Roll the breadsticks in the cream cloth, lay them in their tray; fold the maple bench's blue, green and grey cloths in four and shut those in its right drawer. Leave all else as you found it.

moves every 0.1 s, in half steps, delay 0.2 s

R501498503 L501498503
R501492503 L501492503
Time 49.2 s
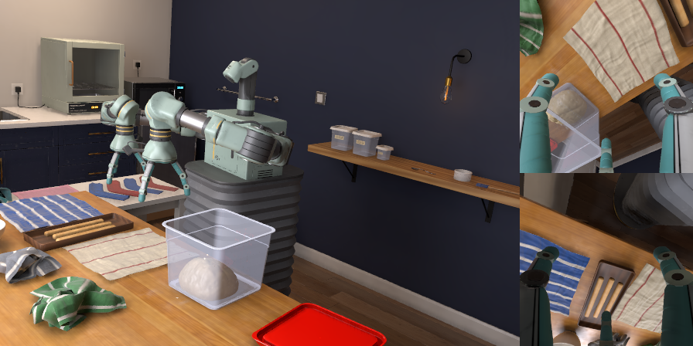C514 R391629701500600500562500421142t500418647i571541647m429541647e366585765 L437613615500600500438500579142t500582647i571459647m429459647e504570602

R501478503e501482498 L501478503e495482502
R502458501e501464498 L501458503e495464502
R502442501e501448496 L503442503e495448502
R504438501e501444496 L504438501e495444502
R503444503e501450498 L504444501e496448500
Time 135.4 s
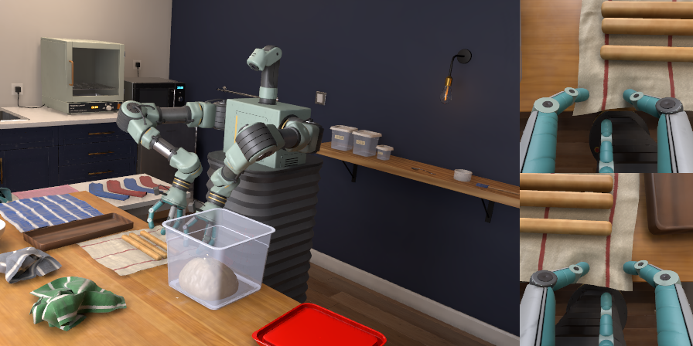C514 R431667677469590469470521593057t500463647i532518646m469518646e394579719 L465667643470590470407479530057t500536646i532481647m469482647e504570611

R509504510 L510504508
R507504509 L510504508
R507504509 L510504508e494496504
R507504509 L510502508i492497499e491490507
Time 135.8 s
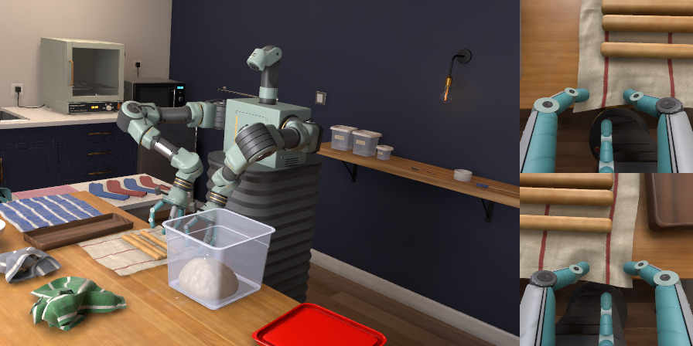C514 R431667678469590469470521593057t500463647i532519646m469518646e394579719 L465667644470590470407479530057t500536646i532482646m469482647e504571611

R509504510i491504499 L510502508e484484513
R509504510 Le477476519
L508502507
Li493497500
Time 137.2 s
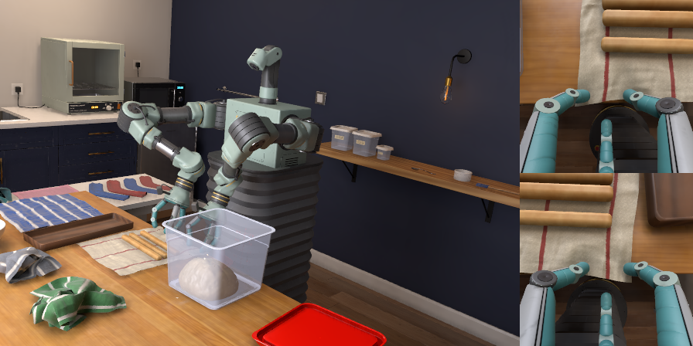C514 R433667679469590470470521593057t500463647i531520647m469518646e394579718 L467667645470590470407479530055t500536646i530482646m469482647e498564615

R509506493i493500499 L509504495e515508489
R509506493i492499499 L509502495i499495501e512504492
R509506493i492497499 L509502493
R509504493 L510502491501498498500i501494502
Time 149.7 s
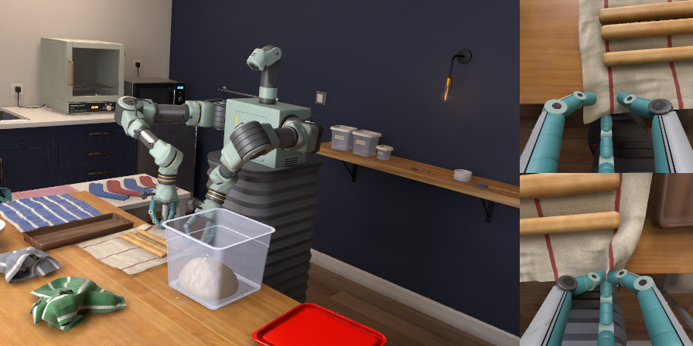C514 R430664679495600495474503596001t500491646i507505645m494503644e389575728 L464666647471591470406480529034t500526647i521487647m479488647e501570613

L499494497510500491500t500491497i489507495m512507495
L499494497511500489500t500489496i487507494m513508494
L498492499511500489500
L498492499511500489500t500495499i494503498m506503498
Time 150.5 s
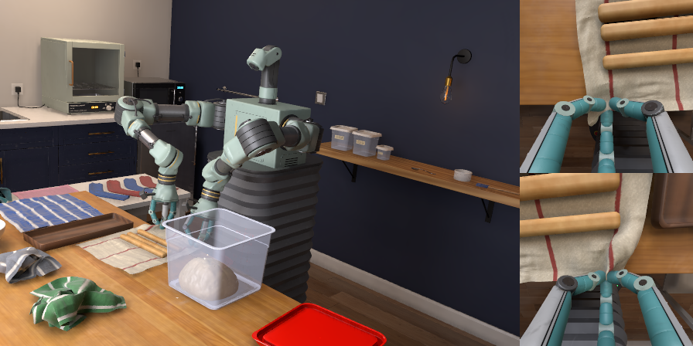C514 R430664679495600495474503596001t500491646i507505645m494503644e389575728 L463665646481596480405487527004t500513643i508496642m493497642e505566611

L498494499513500488500t500496499i494503498m506502498
L497494497511500489500t500496498m507503497
L497494497511500489500t500495498i494503497
L496492499510500491500m508503496
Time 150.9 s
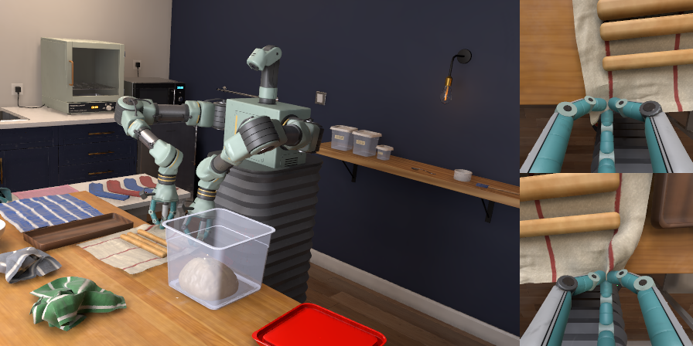C514 R430664679495600495474503596001t500491646i507505645m494503644e389575728 L463664646488598487404491526003t500512644i508496643m492497643e507565610

L498492499i493503496
L500494500503500497500t500495498
hold
hold
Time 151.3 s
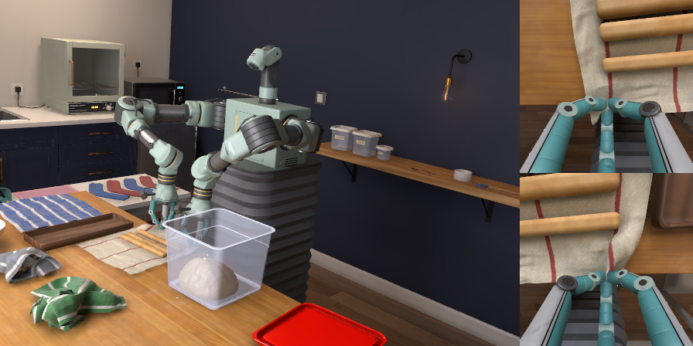C514 R430664679495600495474503596001t500491646i507505645m494503644e389575728 L462663645492599491404494526003t500511644i508496643m492497643e508564610

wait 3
L502498501
hold
hold
R500492500 L502492501
R499486497 L501486498501500498500
R495478496 L499478497
R496472494 L498474495503498497500
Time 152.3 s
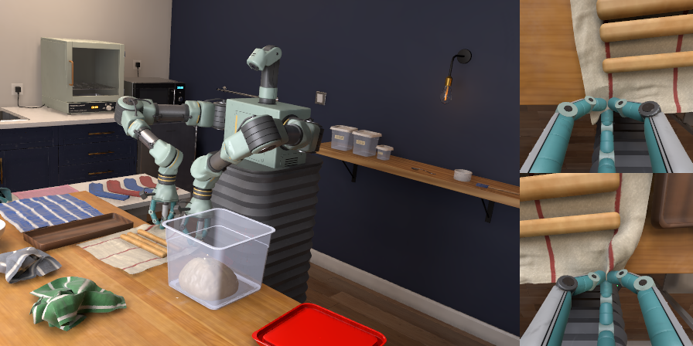C514 R430663679495600495474503596001t500491646i507505645m494503644e389575728 L462663645492599491404494526003t500511644i508496643m492497643e508564610

R494470493 L496472494503498497500
R492468493500498500500 L494470493504498495500
R491470490 L494470493504498495500
R489472489 L492472493504498495500
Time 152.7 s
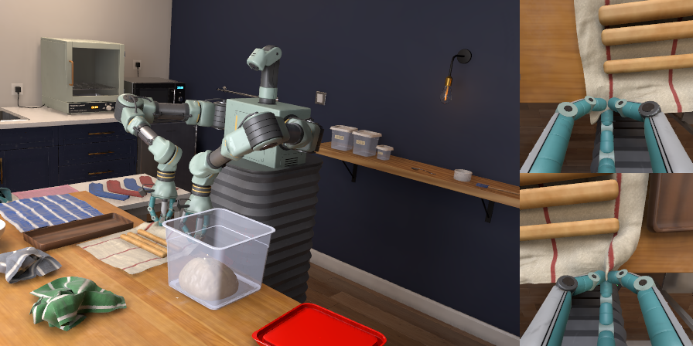C514 R429660677495600495474503596001t500491646i507505645m494503644e389572728 L462660644493600493403495525003t500511644i508496643m492497643e509561610

R488476487500498500500 L491476490506498496500
R487478484501498498500 L490478487506498496500
R482480480503498497500 L485480483506498496500
R479480477506496496500 L484480481505498493500
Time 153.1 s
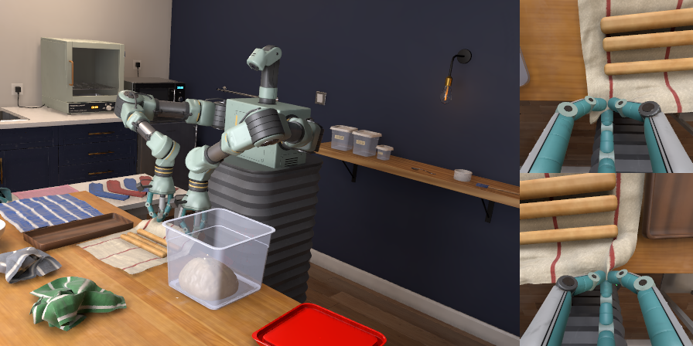C514 R427656675495600495472503596001t500491646i507505645m494503644e389569728 L460656643496600496403497524003t500511644i508496643m492497643e510559610

R476482473507496494500 L481482477505496493500
R474484473507496492500 L479484477507496492500
R474488473508498490500 L479488477507496494500t500495498
R474490473507498492500 L479492477507498494500
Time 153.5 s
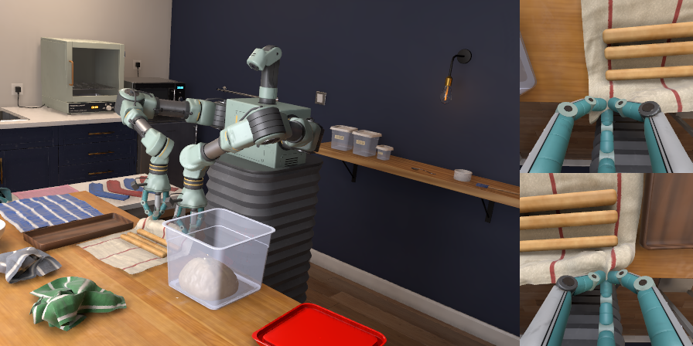C514 R424653671498600498471501596001t500491646i507505645m494503644e390568727 L457653639500600499403500522003t500511644i508496643m492497643e510558610

R477494471507498492500 L479496477507498494500e484506507
R476498473507498492500 L479498477507500492500t500494498
R476500473507498492500 L478500474507500492500
R474502473507498492500 L478502474507500492500i492504496m509504496
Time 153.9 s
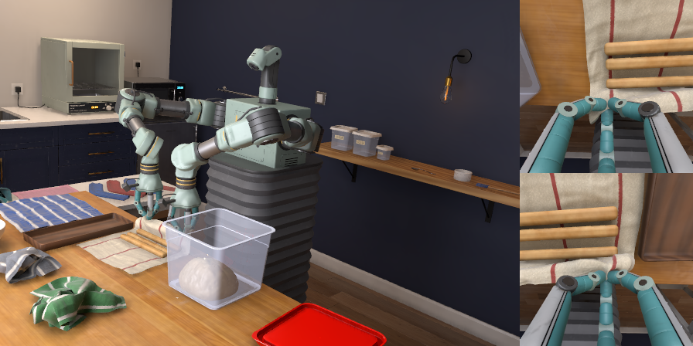C514 R419652667503600503470498595001t500491646i507505645m494503644e391568725 L454652635503600503402503521003t500511644i508496643m492497643e509558611

R476504473507500492500 L478504474507498492500t500494497
R477504476505500493500 L479504477507498494500
R482504480505500493500 L482504480505498493500
R487502484 L487502484504500495500t500493497m510505495
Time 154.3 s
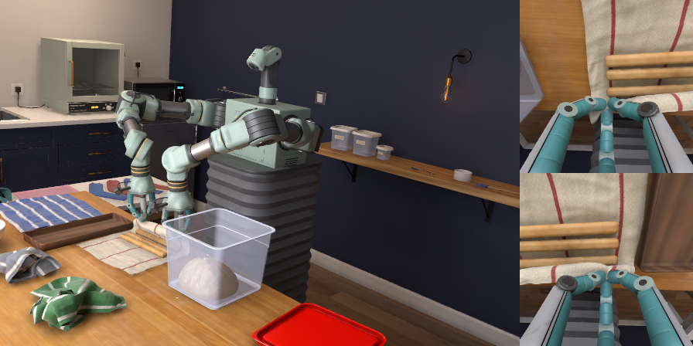C514 R415653662507599508469495595001t500491646i507505645m494503644e393570721 L450653631508599508402506521002t500511645i508496643m493497644e506561611

R493502491 L493500491
Li491505496
R500498500 Li490505495
hold
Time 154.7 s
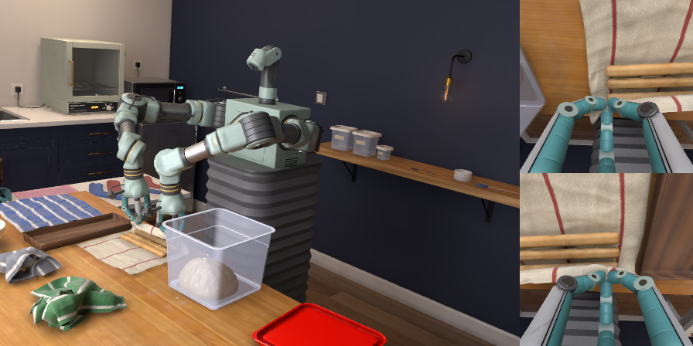C514 R413653659510599509469494595001t500491646i507505645m494503644e394571719 L448653628510599510403508521002t500510645i508496644m493497644e504562612

R501496503500500500500 L501498503t500492496m511505494
hold
hold
R498498499503500499500 L498500499
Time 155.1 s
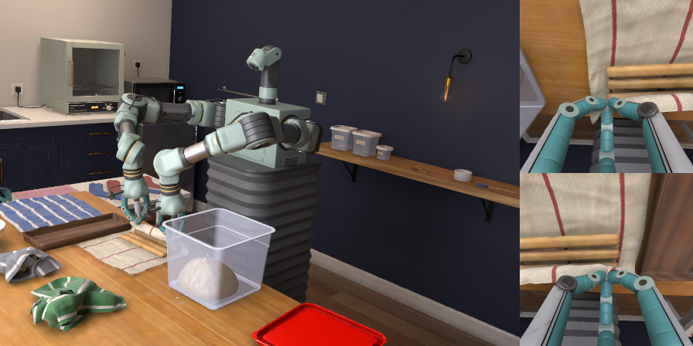C514 R413653659510599509469494595001t500491646i507505645m494503644e394571719 L448653628510599510403508521002t500511645i508496644m493497644e504562612

R495500496 L498500495503500499500
R493502491503500497500 L493502491503500497500
R490504487504500495500 L490502487504500495500
R486504486504500495500 L486504486504500495500
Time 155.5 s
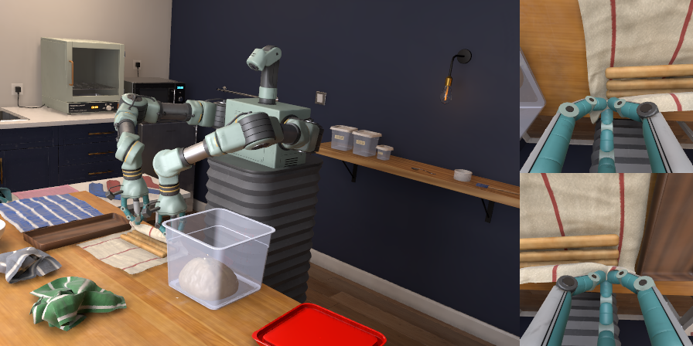C514 R412654658510599510469493595001t500491646i507505645m494503644e395572718 L447654627511599511403508521002t500511645i508496644m493497644e503563612

R485506483504500495500 L485504483504500495500
R485506483504500495500 L485506483504500495500
R485506483506500496500 L485506483504500495500
R486506486506500496500 L487506484504500495500
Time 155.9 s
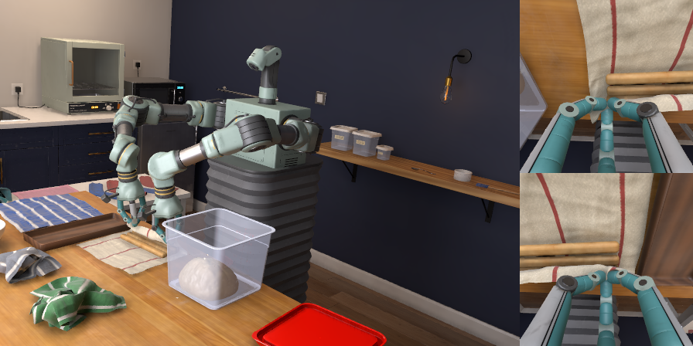C514 R410655656513598513468492595001t500491646i507505645m494503644e397574715 L445655625513598513403510521002t500511645i508496644m493497644e500566614

R486506486 L487506484504500495500
R488506487503500497500 L488506487503500497500
R489506489501500496500 L490506487503500497500
R491506490501500496500 L491506490
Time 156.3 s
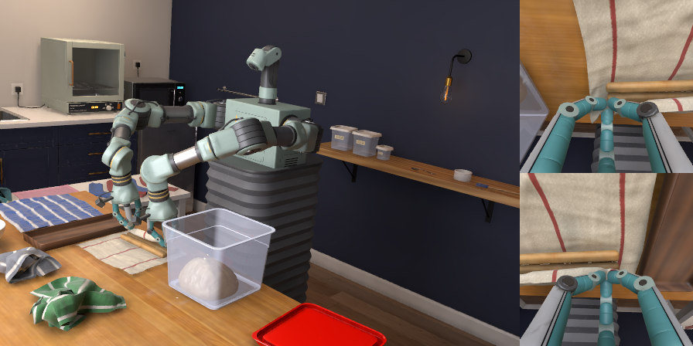C514 R408656653515598516468490594001t500491646i507505645m494503644e400576711 L443656622516597516403513521002t500511645i508496644m493497644e497568615

R491506490 L491506490503500497500
R489506489503500499500 L491506490
R489506489503500499500 L489508489
R491508490503500497500 L491508490503500499500
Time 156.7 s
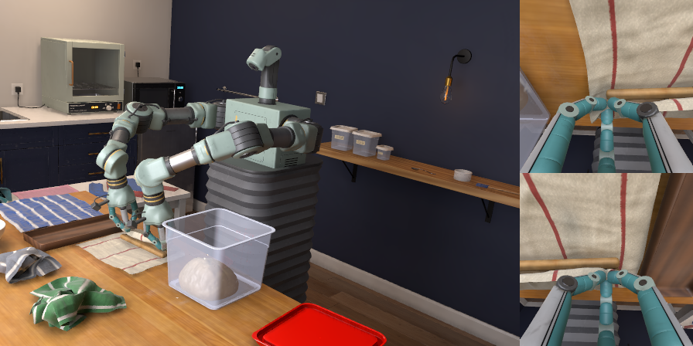C514 R406657651517597517468489594001t500491646i507505645m494503644e402578708 L441658620518597518403514521002t500511645i508496644m493497644e495571617

R492508493m502499500 L491506490
R494508493 L493506491501500498500
R494504493501500498500m502499499 L494504493501500498500
R495502496m502499499 L497504497501500498500
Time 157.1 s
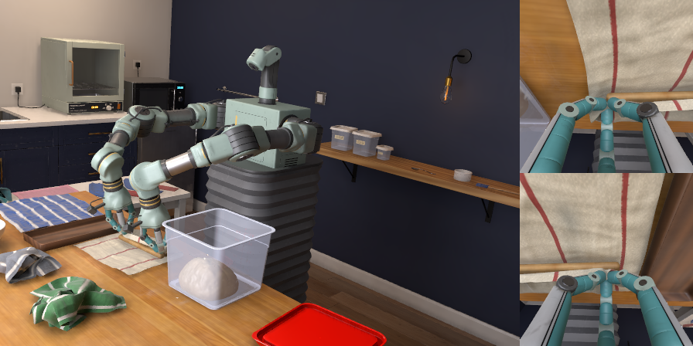C514 R404659649519596519468488594001t500491646i507505645m494503644e405580705 L439659618518596519403514522002t500511645i508496644m493497644e492574618

R497502497 L497502497501500498500
Ri497497498
R501500503502500501500
hold
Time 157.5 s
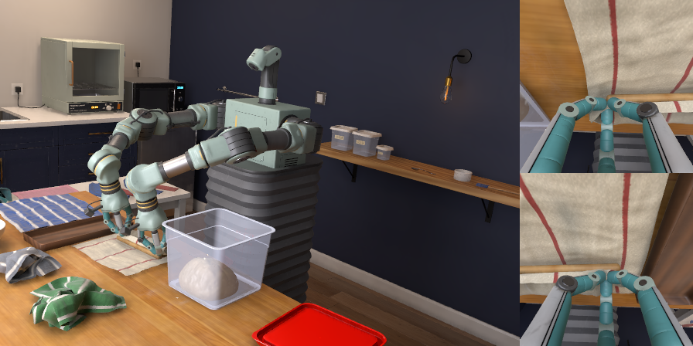C514 R403660647519596519468488594000t500491646i507505645m495503644e407582703 L438660616520596520404515522002t500511645i508496644m493497644e490576620

hold
hold
hold
hold
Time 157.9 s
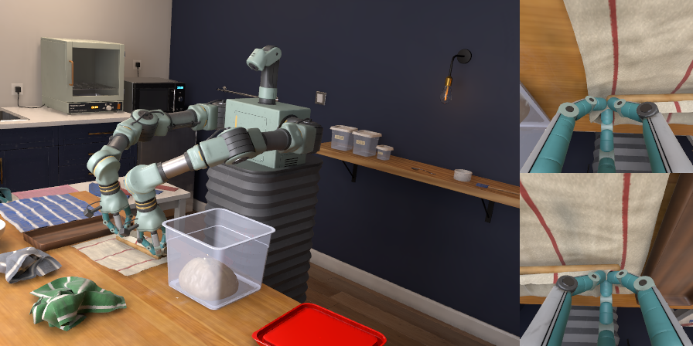C514 R403660647519596520468487594000t500491646i507505645m495503644e407582702 L438660616520596520404516522002t500511645i508496644m493497644e490576620

hold
R504496506
hold
hold
L505496504
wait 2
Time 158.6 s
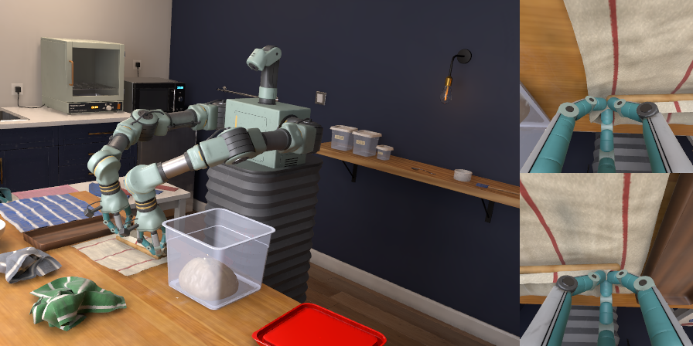C514 R403660647519596520468487594000t500491646i507505645m495503644e407582702 L438660616520596520404516522002t500511645i508496644m493497644e490576620

hold
Ri497498499
hold
Ri498498499
Rt500501499i499499499m499500500 Lt500495498i493503497m507503497
Rt500497501i504501501m495503502 Lt500501500i500499500m499498500
Rt500494501i506503501m493505502 Lt500504501i505496502m495496502
Rm494504502 Lt500505501i506496502m494495502
hold
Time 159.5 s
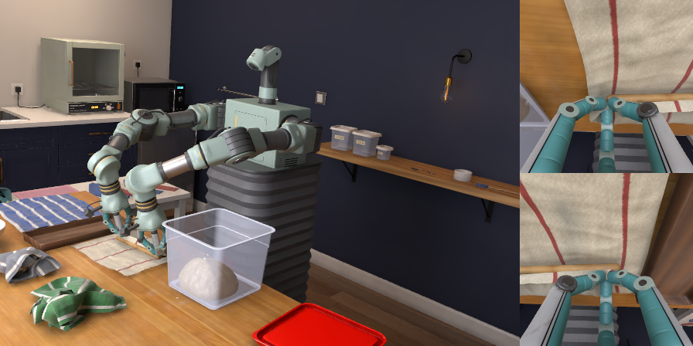C514 R403660647519596520468487594004t500489646i509505646m492504645e407582702 L438660616520596520404516522004t500511645i508496645m492496645e490575620

Rt500496500i504502500m496502500 Lt500504501i505497501m495497501
Rt500497500i503502501m497502500
Li502499500m498499500
hold
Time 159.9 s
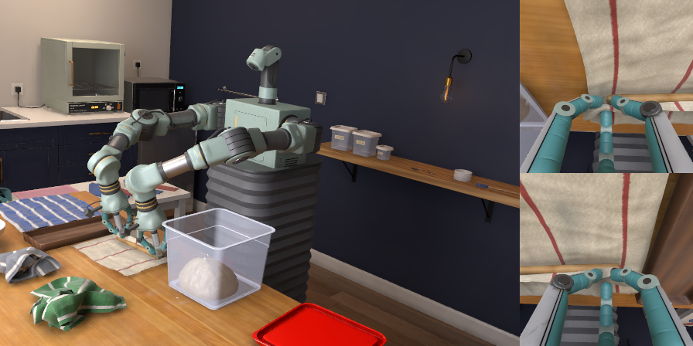C514 R403660647519596520468487594016t500483646i514508646m486508646e407582702 L438660616520596520404516522018t500517647i514492647m486492647e490575620

Rt500497500i503501500m498501500 L501496503t500502500i502499500m498499500
R501496503497500501500m498501500 L500496500499500502500
R498498499497500503500t500496500i505502500m496502500 L496496499497500503500t500503500i503498500m497498500
R493496495493500506500i505503500 L494498493493500506500t500503500
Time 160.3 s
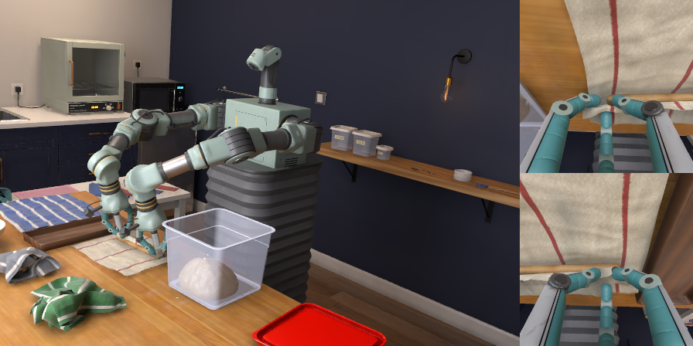C514 R403660647519596520468487594021t500481646i516509646m484510646e407582702 L438660616520596520404515522023t500519647i517490647m483490647e490575620

R491498490491500507500t500495500i505503500m496502500 L491498490492500510500t500503500i503498500m497498500
R490496487489500511500 L490498487491500512500t500503500
R488498487489500511500t500494501i503502501m497502500 L488496487489500511500t500503500i503498500m497498500
R488498487489500511500t500495501m498501500 L487496484489500511500t500503500
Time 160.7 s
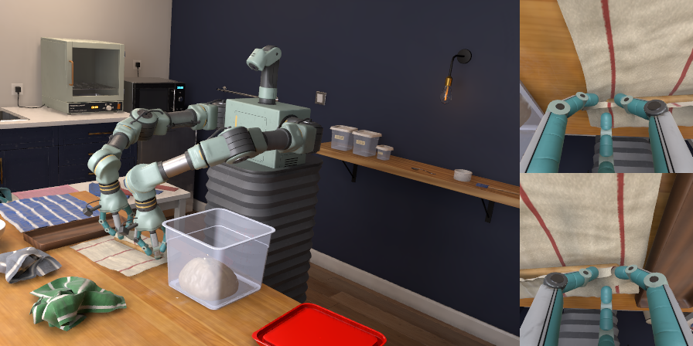C514 R401660645516598516468490594031t500477646i521512646m480512646e406581703 L436660614516597516403512521030t500523647i520488647m480488647e491575619

R486498486489500511500i502501500m497502500 L487498484490500509500t500503500i503499500m497498500
R488498487489500511500t500499500m498501500 L488500487490500509500i502499500
R488500487492500510500t500499500i503501500m497502500 L488500487490500509500t500503500i503498500m497499500
R487500489492500510500i502501500m498501500 L489500489492500510500m497499500
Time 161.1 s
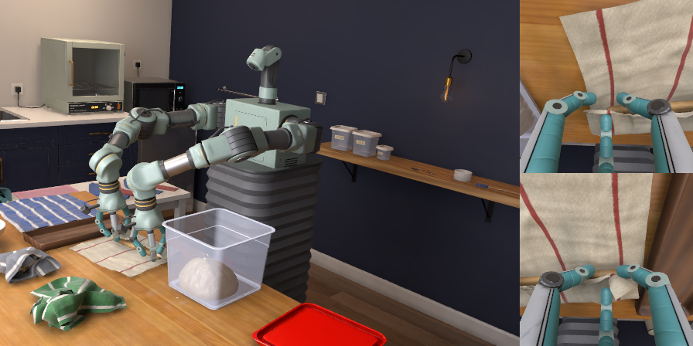C514 R399660642510599510469494595038t500472647i523513646m477513646e406581704 L434660611511599510402508521036t500526647i523487647m477487647e492574619

R491498490493500508500t500497500i503502500m497502500 L492498488492500510500t500503500i503498500m497499500
R494492493493500508500 L495492491493500508500t500503500i503499500m497498500
R497484497493500508500t500497500i503502500m497502500 L498486495493500508500t500503500i503499500
R498474499493500506500t500497500i503502500m497502500 L498474499493500506500t500504500i503498500m497498500
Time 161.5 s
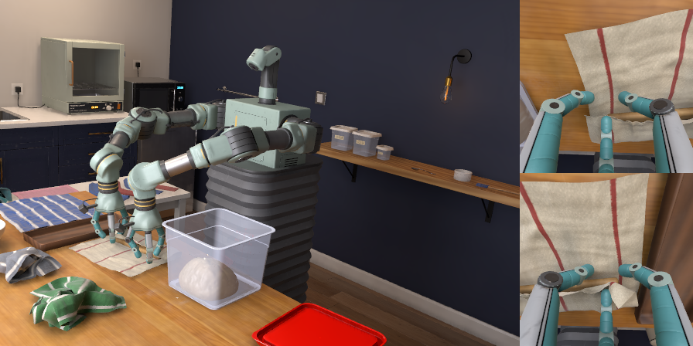C514 R397660640505600506469496595044t500470647i526515647m474515647e406580704 L432661609506600506402505520044t500530647i526485647m474485647e493574618

R499466502493500506500t500496500i503502500m497502500 L500466500493500506500i503498500
R499460502494500504500t500496500i503502500m497502500 L500458500t500504500i504498500m496498500
R501458503496500505500t500497500i503502500m497502500 L500458500496500505500
R502460501496500505500t500497500i504502500m497502500 L500462500496500505500t500504500i503498500m496498500
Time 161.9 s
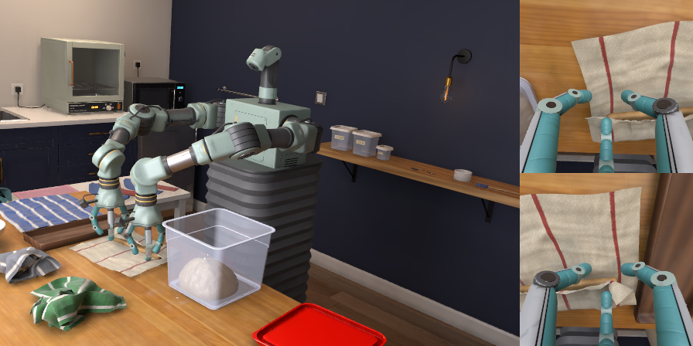C514 R396656639502600502469499595052t500465647i529517647m471517647e403577706 L431656608503600502402502520052t500534647i529483647m471483647e495570617

R501468503 L502468501
R501478503 L502478501
Rm499500500
hold
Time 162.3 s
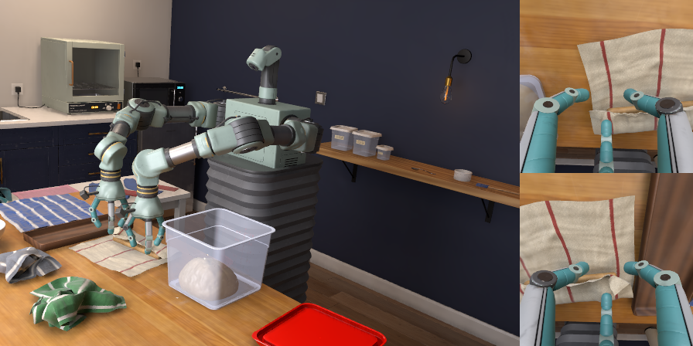C514 R396651639500600500469500595059t500463647i533519647m468519647e403573707 L431651608501600500402501520059t500538647i532481647m467481647e496566616

hold
hold
B503500500
B511500500
B522500500
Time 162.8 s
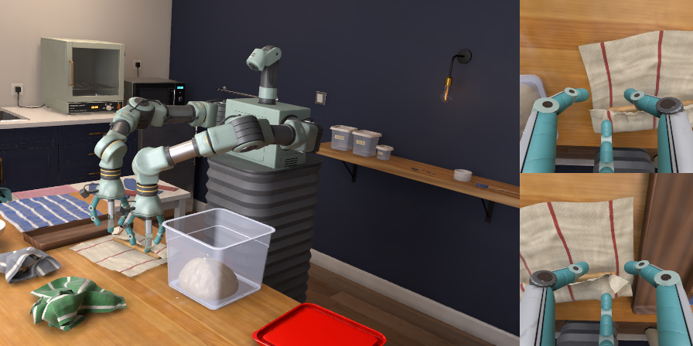C514 R396651639500600500469500595059t500462647i533519647m467519647e402573707 L430651608501600500402501520059t500538647i532481647m467481647e496566616

B531500499
B536500499
L498502499 B535500499
B530500500
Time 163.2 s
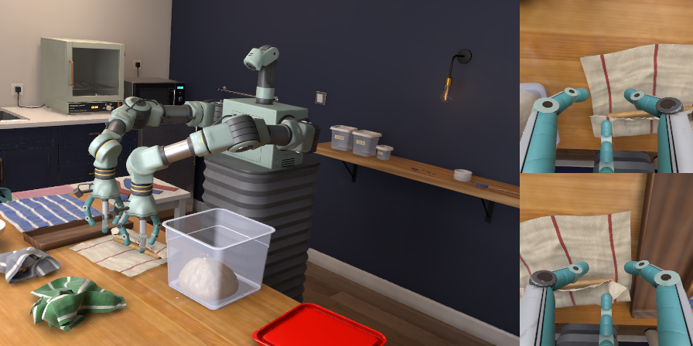C514 R389650633500600500469500595059t500462647i533519647m467519647e395573698 L424651601500600500402500520059t500538647i532481647m467481647e487567608

B520500500
B508500500
hold
hold
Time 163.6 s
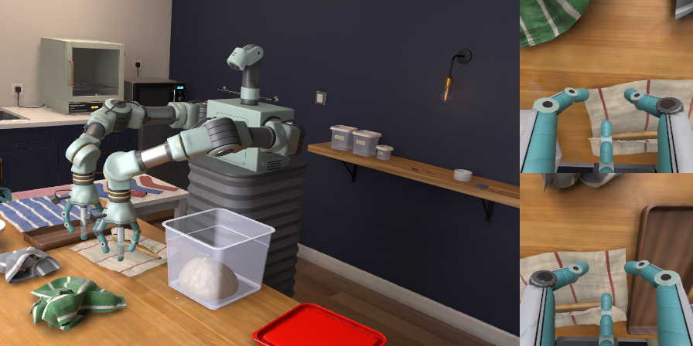C514 R380652623500600501469499595059t500462647i533519647m467519647e387572693 L414652592501600501402501520059t500538647i532481647m467481647e482565601

hold
hold
hold
hold
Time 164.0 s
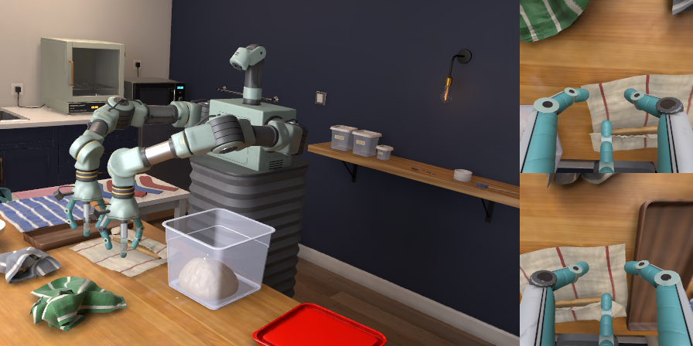C514 R382650625500600500469500595059t500462647i533519647m467519647e388573693 L417650594500600500402500520059t500538647i532481647m467481647e481566602

hold
hold
hold
hold
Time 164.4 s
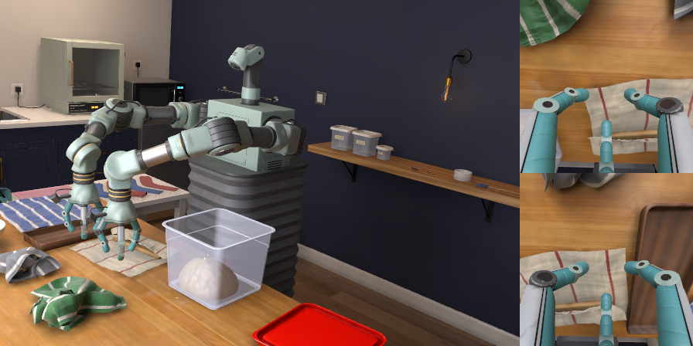C514 R381651624500600501469499595059t500462647i533519647m467519647e388573693 L415651593501600500402501520059t500538647i532481647m467481647e481566602

hold
hold
R501502503501498498500t500499500 L506502502501498498500i501500500
R503508503503496499500m499501500 L510506506503496499500t500501500i501499500m499499500
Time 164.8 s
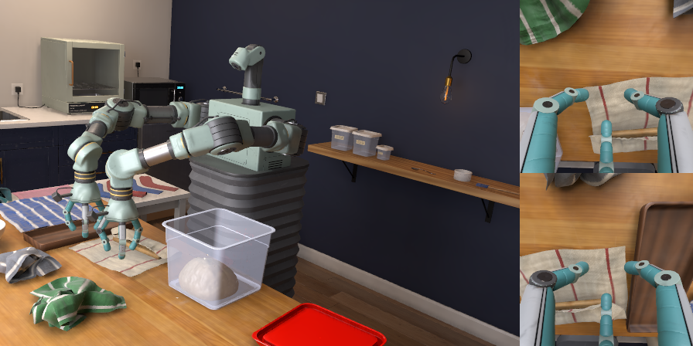C514 R381651625500600500469500595059t500462647i533519647m467519647e388573693 L416651593501600500402501520059t500538647i532481647m467481647e481566602

R505516504503494497500 L518514509503494497500
R507522505505492498500t500499500i501501500m499501500 L522520509506492496500i501499500
R507526505506490496500 L522526509506490496500
R507528505507488494500t500499500i501501500m499500500 L524528510507488494500t500501500i501500500m499499500
